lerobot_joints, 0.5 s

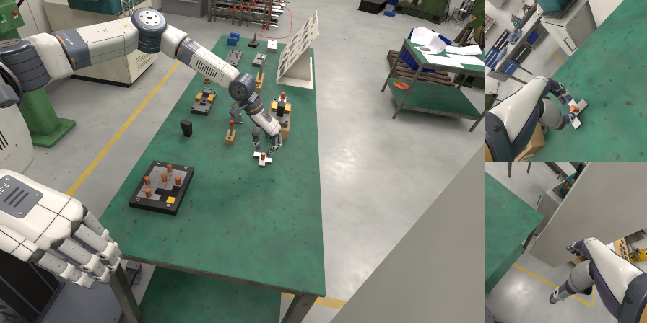R joints 107 51 -73 131 -99 99 -102, 432 -157 315, 0 0 -100, 100 0 0, 96, tips 15 -12 123, 21 106 124, 4 106 125, -13 107 122, -28 104 102. L joints 99 58 -122 72 104 -32 -3, 663 431 62, 0 0 -100, -98 21 0, 25, tips 15 -27 124, 24 -67 125, 6 -67 125, -10 -40 66, -21 -39 60. Torso joints 668. Camera 659 -319 677, -6 73 -68, 98 17 9
{"right_j1.pos": 106.5, "right_j2.pos": 50.9, "right_j3.pos": -72.6, "right_j4.pos": 131.3, "right_j5.pos": -98.8, "right_j6.pos": 99.3, "right_j7.pos": -102.2, "right_grip.pos": 100, "right_thumb_x.pos": 14.9, "right_thumb_y.pos": -12.1, "right_thumb_z.pos": 123.1, "right_index_x.pos": 21.1, "right_index_y.pos": 105.7, "right_index_z.pos": 124.2, "right_middle_x.pos": 4.0, "right_middle_y.pos": 106.3, "right_middle_z.pos": 125.3, "right_ring_x.pos": -12.5, "right_ring_y.pos": 106.7, "right_ring_z.pos": 121.6, "right_little_x.pos": -28.1, "right_little_y.pos": 104.4, "right_little_z.pos": 102.2, "left_j1.pos": 98.9, "left_j2.pos": 57.7, "left_j3.pos": -121.6, "left_j4.pos": 71.9, "left_j5.pos": 104.3, "left_j6.pos": -31.9, "left_j7.pos": -2.6, "left_grip.pos": 26, "left_thumb_x.pos": 15.0, "left_thumb_y.pos": -26.8, "left_thumb_z.pos": 123.9, "left_index_x.pos": 23.9, "left_index_y.pos": -66.9, "left_index_z.pos": 125.3, "left_middle_x.pos": 5.8, "left_middle_y.pos": -67.1, "left_middle_z.pos": 125.3, "left_ring_x.pos": -9.9, "left_ring_y.pos": -40.2, "left_ring_z.pos": 65.8, "left_little_x.pos": -21.3, "left_little_y.pos": -38.8, "left_little_z.pos": 59.8, "t1.pos": 667.9}

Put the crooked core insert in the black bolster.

{"right_j1.pos": 106.5, "right_j2.pos": 50.9, "right_j3.pos": -72.6, "right_j4.pos": 131.4, "right_j5.pos": -98.8, "right_j6.pos": 99.3, "right_j7.pos": -102.2, "right_grip.pos": 100, "right_thumb_x.pos": 14.9, "right_thumb_y.pos": -12.0, "right_thumb_z.pos": 123.1, "right_index_x.pos": 21.1, "right_index_y.pos": 105.6, "right_index_z.pos": 124.2, "right_middle_x.pos": 3.9, "right_middle_y.pos": 106.3, "right_middle_z.pos": 125.3, "right_ring_x.pos": -12.6, "right_ring_y.pos": 106.7, "right_ring_z.pos": 121.6, "right_little_x.pos": -28.2, "right_little_y.pos": 104.3, "right_little_z.pos": 102.2, "left_j1.pos": 95.5, "left_j2.pos": 56.8, "left_j3.pos": -120.9, "left_j4.pos": 70.5, "left_j5.pos": 104.5, "left_j6.pos": -29.5, "left_j7.pos": -3.4, "left_grip.pos": 14, "left_thumb_x.pos": 15.1, "left_thumb_y.pos": -31.7, "left_thumb_z.pos": 124.5, "left_index_x.pos": 23.9, "left_index_y.pos": -58.7, "left_index_z.pos": 125.4, "left_middle_x.pos": 5.8, "left_middle_y.pos": -58.4, "left_middle_z.pos": 125.4, "left_ring_x.pos": -9.9, "left_ring_y.pos": -40.2, "left_ring_z.pos": 65.8, "left_little_x.pos": -21.1, "left_little_y.pos": -38.8, "left_little_z.pos": 59.9, "t1.pos": 667.9}
